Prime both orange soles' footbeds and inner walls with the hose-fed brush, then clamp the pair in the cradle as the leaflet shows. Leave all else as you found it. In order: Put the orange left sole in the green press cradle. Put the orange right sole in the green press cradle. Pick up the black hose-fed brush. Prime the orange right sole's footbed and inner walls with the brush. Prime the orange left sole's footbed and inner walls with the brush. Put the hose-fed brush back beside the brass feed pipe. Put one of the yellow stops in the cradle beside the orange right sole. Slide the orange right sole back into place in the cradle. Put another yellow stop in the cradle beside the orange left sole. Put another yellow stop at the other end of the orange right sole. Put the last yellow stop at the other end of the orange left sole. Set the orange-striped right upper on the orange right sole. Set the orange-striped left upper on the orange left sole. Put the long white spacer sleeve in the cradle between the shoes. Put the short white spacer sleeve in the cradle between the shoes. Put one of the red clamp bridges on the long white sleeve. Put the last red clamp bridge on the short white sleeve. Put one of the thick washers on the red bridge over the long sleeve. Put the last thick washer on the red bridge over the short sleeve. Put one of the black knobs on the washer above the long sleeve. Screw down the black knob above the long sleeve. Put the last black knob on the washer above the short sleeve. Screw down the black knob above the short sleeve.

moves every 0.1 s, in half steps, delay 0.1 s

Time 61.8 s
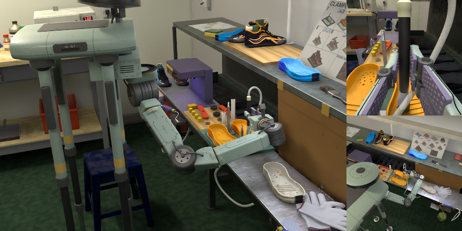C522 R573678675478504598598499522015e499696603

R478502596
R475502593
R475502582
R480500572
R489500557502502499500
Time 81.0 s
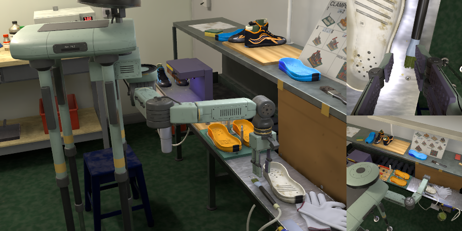C522 R571699593502600496409500459035e482635580

R495508617504484500500
R494508615505484502503e533508509
R496506615503486503500e541506512
R496508615503486501500e544510514
R494508605503486501500e544508515
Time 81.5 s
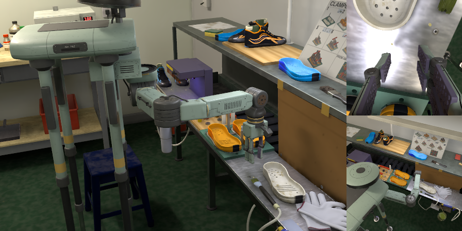C522 R570701620501600498415500448041e488635582

R493510596504488500500e540506515
R493516567503494501500
R494520541503498501503
R496514518
R498506505500500500500
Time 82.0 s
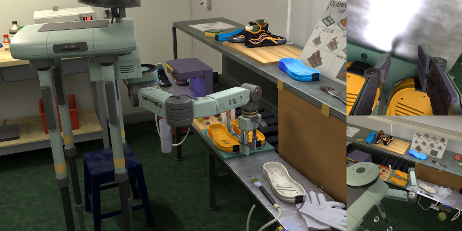C522 R569705642500600500419500441044e498637586

R500500500
hold
hold
hold
R498500507500500500504
R499500515500498500500
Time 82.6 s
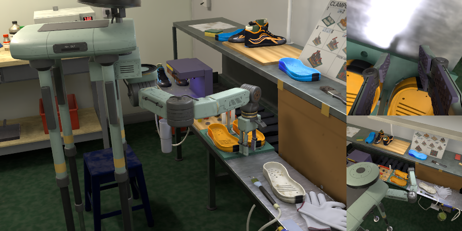C522 R568705642500600500419500441044e498637586

R498500522
R496500523
R493500522
R494500517500500500506
R497500514
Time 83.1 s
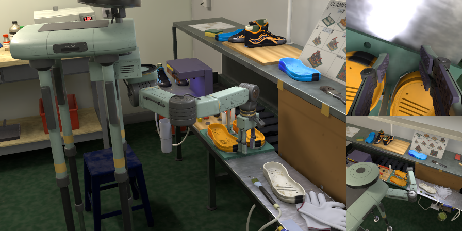C522 R567705647500600499420500441049e501637587

hold
hold
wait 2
R501486491
R497472480503496501497
R475460479502488499500
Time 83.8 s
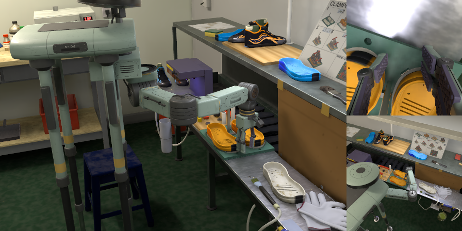C522 R567703647500600499420500440054e499635587

R448458494500478500495
R432458517500468500500
R426462541501464502500
R431476567501462502500
R441492586501462502495e533498515
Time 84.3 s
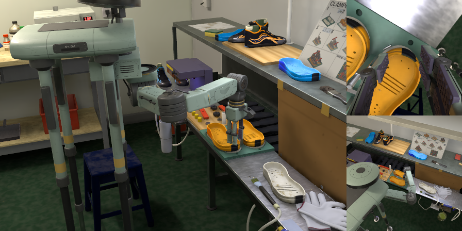C522 R554694649501600500434501425049e491631584

R447500599501462502500e553502523
R451500602500462500496e565498531
R451500602500462500500e572494539
R449500603501462502500e581496551
R451500602501462502500
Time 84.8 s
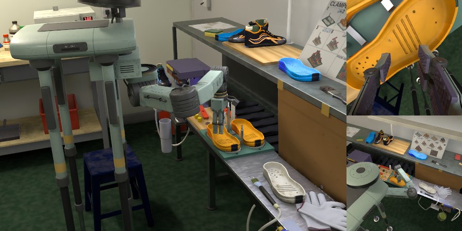C522 R539693676501600500467500406042e509629593

R451500602503462501495
R451500604502462499500
R453502603500462500496
R462504604501462502500
R472506609501462502500
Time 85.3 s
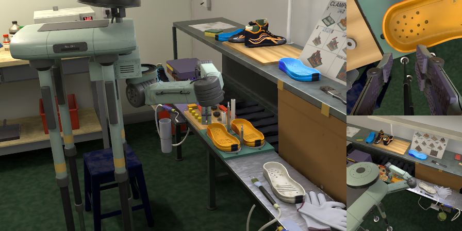C522 R526693703500600499501499400035e532626616

R485510608503464501497e567508616
R495512607502464499496e557516613
R500514592502468499500
R501514577502474499500
R502516551503484501500
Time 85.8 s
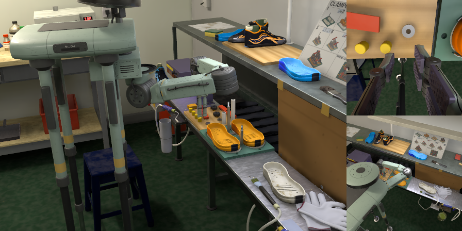C522 R523695727500600499530499404031e544628640

R503520525502492499500
R503514507
R501506502
hold
hold
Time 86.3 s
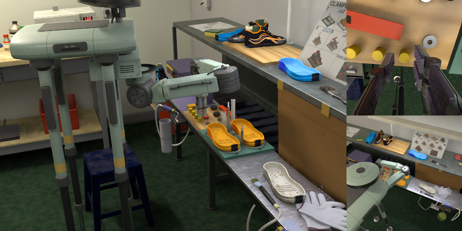C522 R524699734500600500537500407031e546630647

R502512499
R502524499501500502500
R500528500
R500524500
R500514500
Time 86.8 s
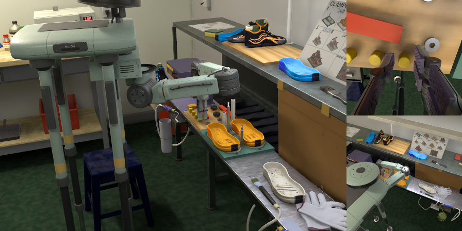C522 R524703734499600500537500407031e547632647

hold
hold
R499500498500500500484
hold
R500500500
hold
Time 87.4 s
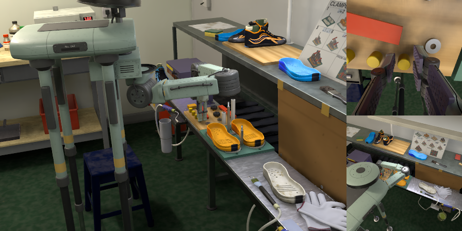C522 R524705734500600500537501407025e547633647

hold
hold
R500500500500500500494
hold
hold
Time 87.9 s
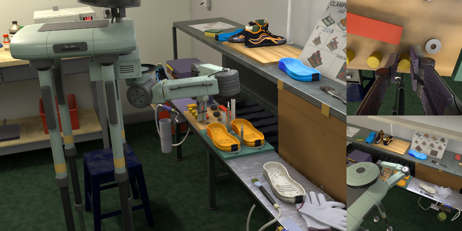C522 R524705734500600500537501407019e547633647

hold
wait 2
R501480497
R502460489500502500500
R511458462500512500500
R517468432500522500500
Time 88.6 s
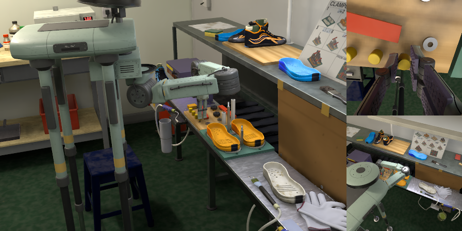C522 R524699732500600501536501407019e545630643

R525470407500528500500
R528470398498532501500
R530470393498534501500e436492387
R530470393498534501500e428494393
R529470391498534501500e419496398
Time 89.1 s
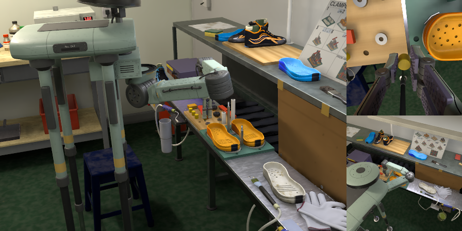C522 R531691708500600501509501400019e530627614

R530472393498534501500e414494408
R529470391498534501500e408494413
R530472393498534501500e411498429
R531474394497534499500e412502437
R535480393497534499500
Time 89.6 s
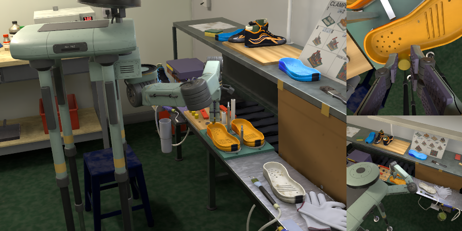C522 R539684679500600501478501402019e506627592

R541496393500534500500
R547512397500534500500
R553530408498534501500
R557542412497534499500
R552550427497528499500
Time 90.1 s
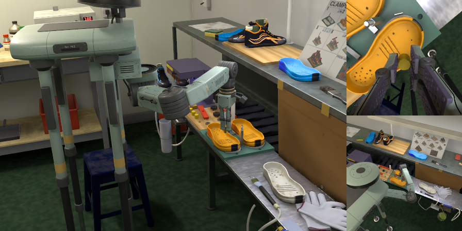C522 R550686653499600501449500414019e491631584

R539552445499522498500
R523548470
R509542490499504498500
R502526499
hold
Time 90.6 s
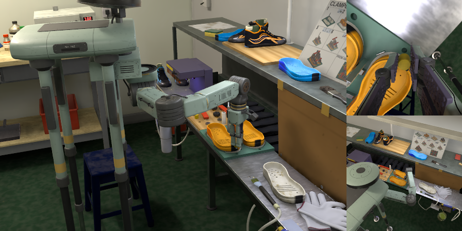C522 R557698643500600500438500421019e490636582

hold
hold
R501502502
R500506500
R500510500
R499512498
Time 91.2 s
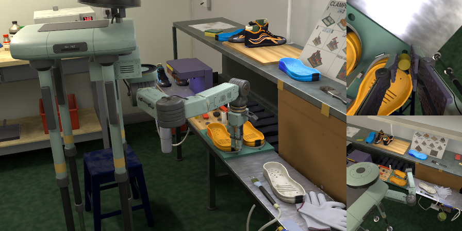C522 R557699643500600500438500421019e490636582

R500512500
R500512500
R500512500
R500512500
R500512500
